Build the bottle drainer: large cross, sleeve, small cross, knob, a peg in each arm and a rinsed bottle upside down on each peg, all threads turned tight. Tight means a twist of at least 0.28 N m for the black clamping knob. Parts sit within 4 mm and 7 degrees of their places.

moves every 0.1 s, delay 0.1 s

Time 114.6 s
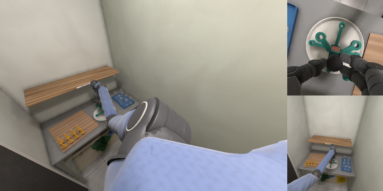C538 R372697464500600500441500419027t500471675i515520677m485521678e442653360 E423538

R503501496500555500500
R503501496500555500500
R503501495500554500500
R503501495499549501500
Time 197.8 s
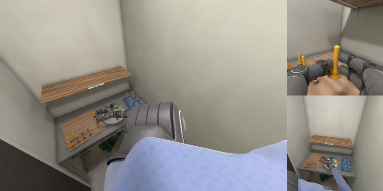C538 R375697420401514508508500600009t500486676i515515678m485519678e555657367 E423538

R530470543t500514494i500489496m500488496
R530471543500501499500t500516493i500487495m500486495
R531472544t500514494i500489496m500488496e514472518
R531476544500500500500t500515493i500488495m500487495e511473518
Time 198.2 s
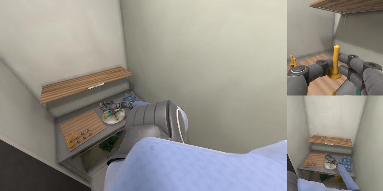C538 R388684440402515508508500600008t500486676i515514678m485518678e564645375 E423538

R531480546t500514494i500489496m500488496e507477516
R531490547t500515493i500488495m500487495e502482514
R529502545499500501500e495488512
R519523533
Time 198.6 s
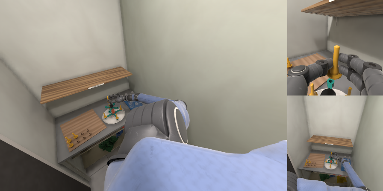C538 R402679461401515508508500600008t500486676i515514678m485518678e568634382 E423538

R511538522501500501500t500514494i500489496m500488496
R508530515t500516493i500487495m500486495
R508513513t500515493i500488495m500487495
R505502506500501500500t500517492i500487494m500485494
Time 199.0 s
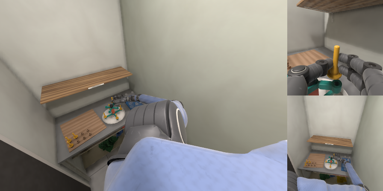C538 R407691471401514507507500600008t500486676i515514678m485518678e562636383 E423538

R503499500t500514494i500489496m500488496
R501498498
hold
R500499499
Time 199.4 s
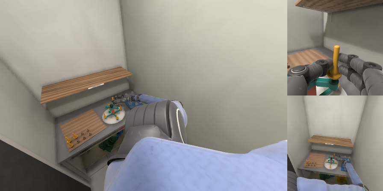C538 R408692472401514508508500600009t500486676i515515678m485518678e561636384 E423538

R500503498502500500500
R499506498503500499500
R499508498
R500508498
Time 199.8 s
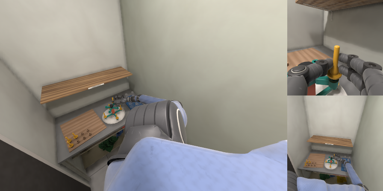C538 R407694472401514508508498600009t500486676i515515678m485518678e561636384 E423538

R501511498
R501515498t500516493i500487495m500486495
R501517498t500518492i500485494m500484494
R500515499t500520490i500484493m500483493
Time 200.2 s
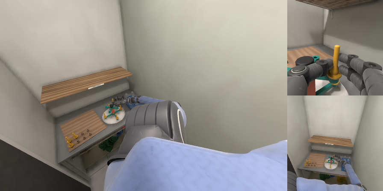C538 R407699473401513508508497600008t500486676i515514678m485518678e557639384 E423538

Rt500521490
R501513499
hold
hold
R501505498t500511495i500492497m500492497e500498503
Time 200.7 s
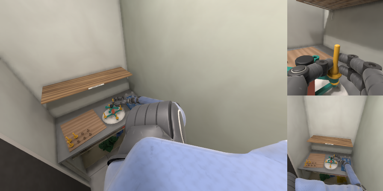C538 R407699474401513508508497600008t500486676i515514678m485518678e556639385 E423538

R501498498t500501500i500500501m500500501e504495503
R500497499t500498500i500501500m500501500
Rt500497500i500502500m500502500
Rt500497499i500504499m500504499
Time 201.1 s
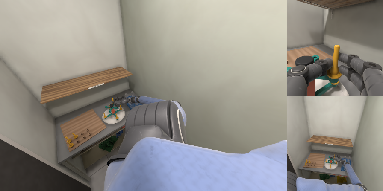C538 R407698472401514508508498600011t500484677i515515678m485519678e559637384 E423538

R501498497t500491500i500508500m500509500
R503498497t500490500i500508500m500511500
R506497498t500493500i500506500m500510500
R512494498m500503500
